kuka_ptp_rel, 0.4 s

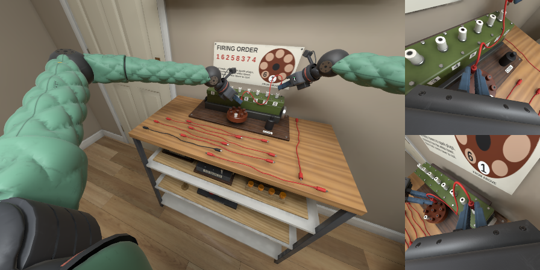R joints 102 38 -97 94 93 -41 8, 933 -32 1035, 48 58 -66, 77 -64 0, 11. L joints 106 52 -109 107 92 -32 6, 863 152 958, 49 -58 -65, -76 -65 0, 11. Torso joints 535. Base. Camera 142 36 1305, 70 32 -64, 41 -91 0

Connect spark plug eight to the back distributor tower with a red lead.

R: PTP_REL {A1 -0.72, A2 0.06, A3 -0.14, A4 0.14, A5 -0.75, A6 0.54, A7 0.20}
R: GRIP(0.0)
L: PTP_REL {A1 -0.82, A2 0.05, A3 -0.16, A4 0.00, A5 -0.86, A6 0.63, A7 0.17}
L: GRIP(0.0)
